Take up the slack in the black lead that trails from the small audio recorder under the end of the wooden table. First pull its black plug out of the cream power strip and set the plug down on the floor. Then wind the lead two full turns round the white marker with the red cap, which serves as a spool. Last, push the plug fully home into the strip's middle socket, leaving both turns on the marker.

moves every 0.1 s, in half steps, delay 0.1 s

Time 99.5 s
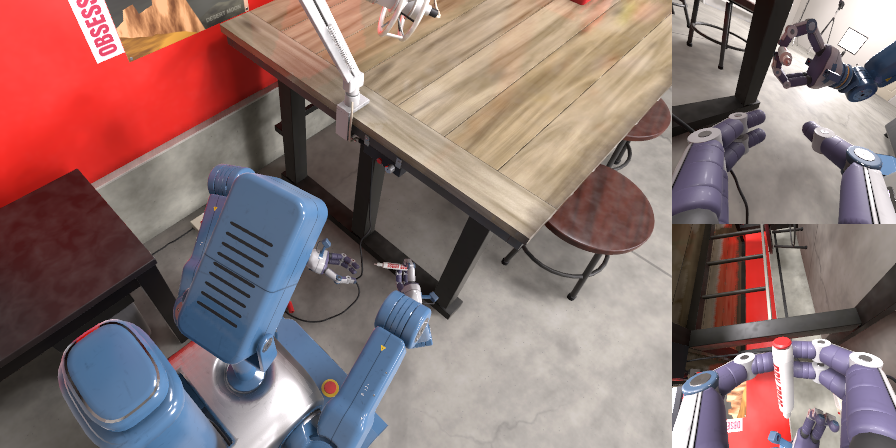C554 R559793425493503600492600497010t500485628i512512629m488513630e537716344 L518804421592530474485464408040t500529645i512472647m488472646e436710430

L460550499529540528500
L460550499530540530500
L462548501530540530500
L462546501528540529500
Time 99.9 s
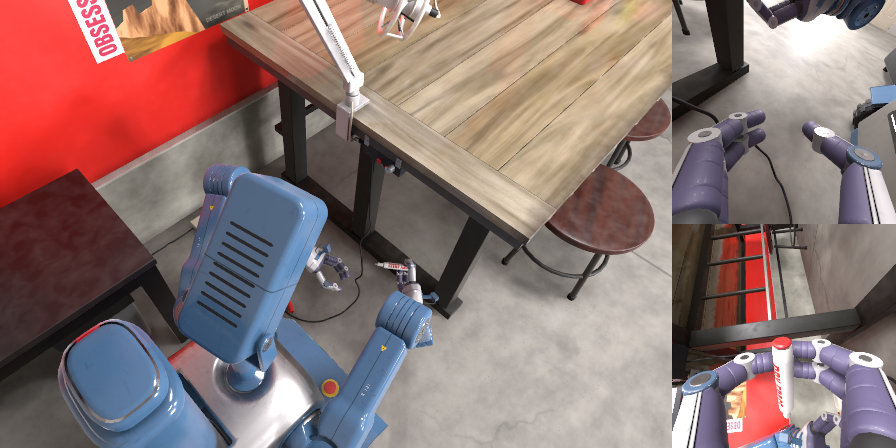C554 R560793425493503600492600497010t500485628i512512629m488513630e538716344 L509816421573555458464478409040t500529645i512472647m488472646e433711431

L459546501527540531500
L457546500527540534500
L456544501527540534500
L454542504525538532500
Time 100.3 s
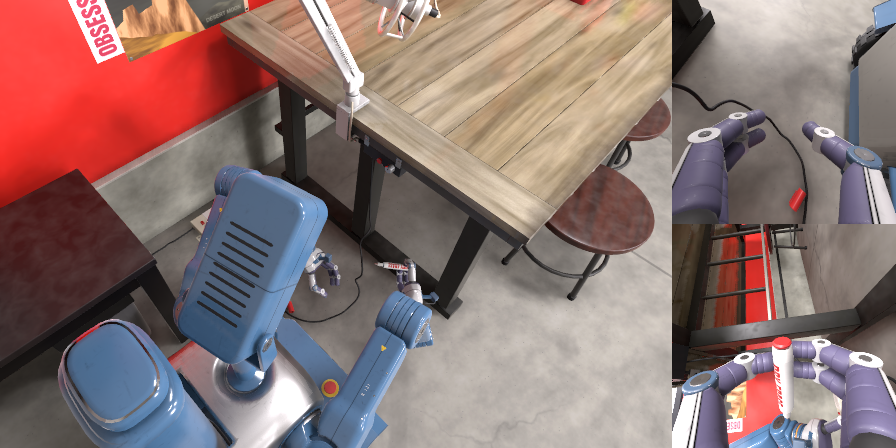C554 R560793425493503600492600497010t500485628i512512629m488513630e538716344 L499828421540579454441484421040t500529645i512472647m488472646e444709427

L452544506524538534500
L451546505523538536500
L448546505523538536500
Rt500518490i500484490m500482490 L447544507523538533500
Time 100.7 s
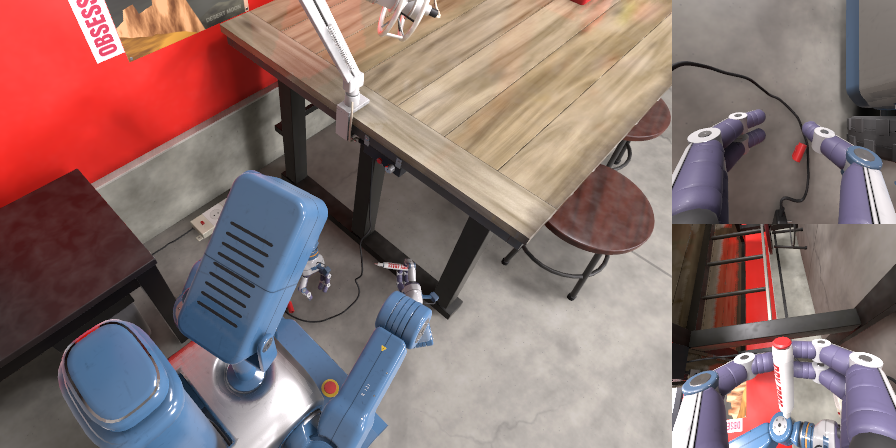C554 R560793425493503600492600497010t500485628i512512629m488513630e538716344 L489837422510591460427480435040t500529645i512472647m488472646e453710423

L447546507521540532500
L448546505520540530500
L453540502518538526500
L462532501514532521500
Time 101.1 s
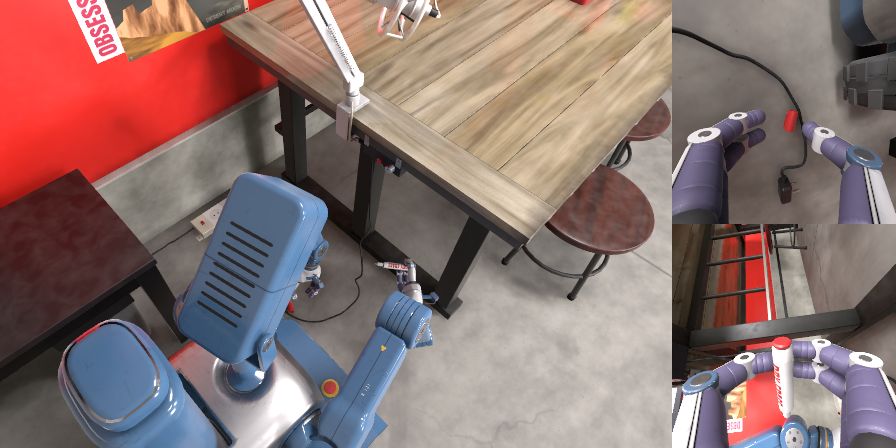C554 R560793425493503600492600496010t500485628i512512629m488513630e538716344 L477847424480595475416470454040t500529645i512472647m488472646e465715418

L470526500509526517500
L480520500506520512500
L490510500505512506500
L496504499
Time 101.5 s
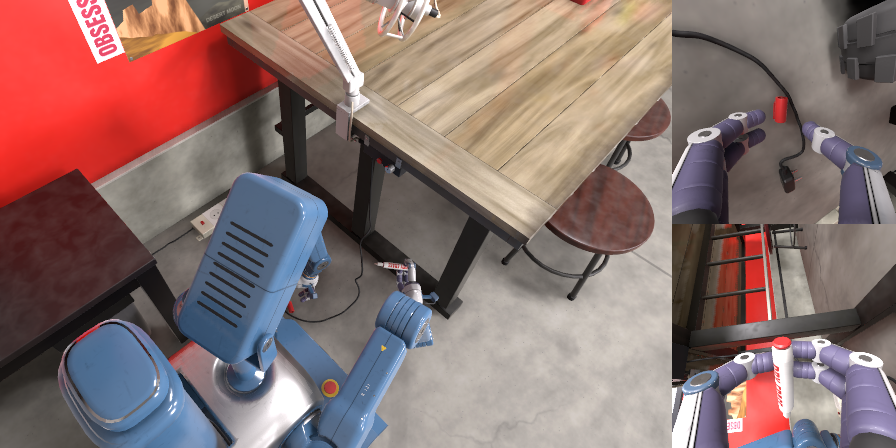C554 R560793425493503600492600496010t500485628i512512629m488513630e538716344 L471853424465593487413463468040t500529645i512472647m488472646e474720414

hold
L498498499500500500500
hold
L497500500t500495500i500505500m500504500
L496502499501500496500
L494506498503500492500m500504500
